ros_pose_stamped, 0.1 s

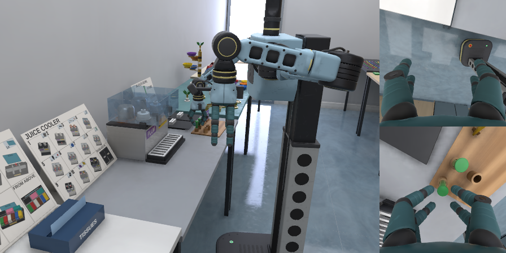R 348 -460 69, 0 0 -100, -95 -31 0, 30, tips 19 -23 131, 19 23 131, -19 23 131, -19 -23 131. L 236 527 378, 0 0 -100, 0 -100 0, 112, tips 19 66 131, 19 -66 131, -19 -66 131, -19 66 131. Base. Camera 259 1354 677, 7 -94 -33, -100 -8 2
right_pose: {position: {x: 0.3481, y: -0.4598, z: 0.0690}, orientation: {x: 0.810, y: -0.586, z: -0.002, w: 0.000}}
right_gripper: {position: 0.0296}
right_thumb: {thumb_x: 0.0189, thumb_y: -0.0231, thumb_z: 0.1308}
right_index: {index_x: 0.0186, index_y: 0.0227, index_z: 0.1311}
right_middle: {middle_x: -0.0186, middle_y: 0.0228, middle_z: 0.1310}
right_ring: {ring_x: -0.0186, ring_y: -0.0226, ring_z: 0.1307}
left_pose: {position: {x: 0.2357, y: 0.5273, z: 0.3775}, orientation: {x: 1.000, y: 0.000, z: -0.001, w: 0.000}}
left_gripper: {position: 0.1117}
left_thumb: {thumb_x: 0.0186, thumb_y: 0.0661, thumb_z: 0.1310}
left_index: {index_x: 0.0186, index_y: -0.0661, index_z: 0.1310}
left_middle: {middle_x: -0.0186, middle_y: -0.0661, middle_z: 0.1310}
left_ring: {ring_x: -0.0186, ring_y: 0.0661, ring_z: 0.1310}
base: {forward: 0.0000, left: 0.0000, turn_left: 0.000}

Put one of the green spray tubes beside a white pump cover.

right_pose: {position: {x: 0.3482, y: -0.4604, z: 0.0594}, orientation: {x: 0.810, y: -0.586, z: 0.000, w: 0.000}}
right_gripper: {position: 0.0297}
right_index: {index_x: 0.0186, index_y: 0.0230, index_z: 0.1311}
right_middle: {middle_x: -0.0186, middle_y: 0.0231, middle_z: 0.1311}
right_ring: {ring_x: -0.0186, ring_y: -0.0220, ring_z: 0.1310}
left_pose: {position: {x: 0.2357, y: 0.5274, z: 0.3775}, orientation: {x: 1.000, y: 0.000, z: -0.001, w: 0.000}}
base: {forward: 0.0000, left: 0.0001, turn_left: 0.000}
